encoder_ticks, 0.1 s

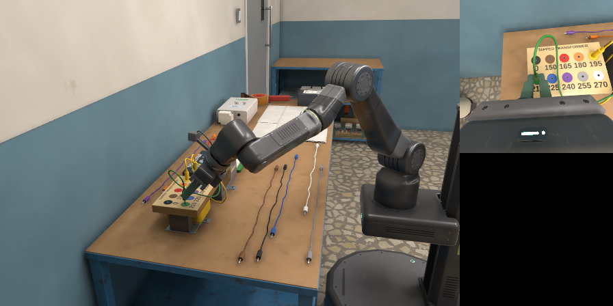R joints -50 53 51 -38 54 67, 664 479 132, 64 1 -76, 1 -100 0, 11. Torso joints 252. Base. Camera 288 1344 628, 26 -89 -38, -96 -27 -3
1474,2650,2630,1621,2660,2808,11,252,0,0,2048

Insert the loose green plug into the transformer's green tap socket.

1475,2656,2640,1614,2648,2819,0,252,0,0,2048
